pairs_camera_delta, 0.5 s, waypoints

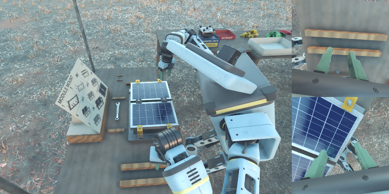R 133 -141 1059, 0 73 68, 73 -47 50, 60. L 71 291 645, -1 72 69, -100 -7 6, 34. Base. Camera 1643, 0 -73 -69

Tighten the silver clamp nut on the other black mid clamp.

R: position x=+6 y=-65 z=+21 rotation rx=+0.5 ry=+0.4 rz=-0.4 | L: position x=+0 y=+0 z=+0 rotation rx=-0.2 ry=-0.1 rz=-0.1 | base forward=+0 left=+0 turn_left=+0.0
